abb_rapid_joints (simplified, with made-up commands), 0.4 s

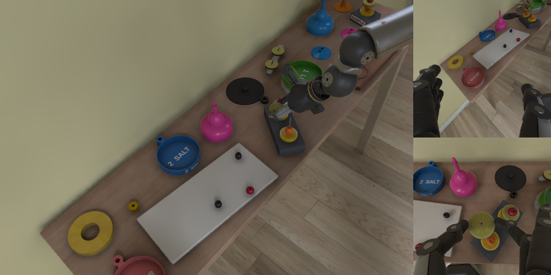R joints 98 62 -114 121 -49 -38 -132, 584 -289 1023, 63 -2 -77, 0 -100 2, 41, tips 0 -32 145, 23 94 136, 0 27 147, -23 93 137. L joints -46 49 59 136 -60 11 133, 409 344 1122, 66 -54 -52, -74 -59 -32, 126, tips 0 76 145, 23 -74 147, 0 -74 147, -23 -74 147. Torso joints 829. Base. Camera 240 362 1816, 44 -44 -78, -78 -62 -9
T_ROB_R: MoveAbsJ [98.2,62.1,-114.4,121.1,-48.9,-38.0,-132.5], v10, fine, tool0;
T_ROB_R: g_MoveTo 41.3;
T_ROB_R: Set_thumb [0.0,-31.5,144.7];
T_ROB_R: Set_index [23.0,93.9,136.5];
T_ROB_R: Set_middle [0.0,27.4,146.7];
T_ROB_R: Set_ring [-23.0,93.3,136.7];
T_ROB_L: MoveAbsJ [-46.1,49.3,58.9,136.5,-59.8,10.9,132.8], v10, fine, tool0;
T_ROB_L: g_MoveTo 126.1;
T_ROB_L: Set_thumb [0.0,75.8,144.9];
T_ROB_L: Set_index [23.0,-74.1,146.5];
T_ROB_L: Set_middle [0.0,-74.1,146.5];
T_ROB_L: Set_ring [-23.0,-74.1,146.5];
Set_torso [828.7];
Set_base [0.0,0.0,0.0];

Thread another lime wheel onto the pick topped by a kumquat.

T_ROB_R: MoveAbsJ [98.1,63.2,-114.6,122.3,-48.7,-38.7,-132.7], v30, fine, tool0;
T_ROB_R: g_MoveTo 26.5;
T_ROB_R: Set_thumb [0.0,-29.1,144.1];
T_ROB_R: Set_index [23.0,97.8,133.2];
T_ROB_R: Set_middle [0.0,23.7,146.5];
T_ROB_R: Set_ring [-23.0,93.2,136.8];
T_ROB_L: MoveAbsJ [-46.1,49.2,59.0,136.6,-59.9,10.9,132.8], v10, fine, tool0;
Set_base [0.0,0.1,0.0];
